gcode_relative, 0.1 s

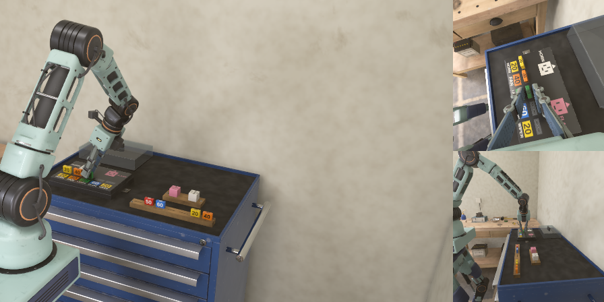R 507 136 1019, 0 44 -90, 100 0 0, 23. Base. Camera -683 -659 1700, 89 25 -39, 31 -95 9

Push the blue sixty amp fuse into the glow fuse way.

G91 G1 X-1.2 Y-4.8 Z9.1
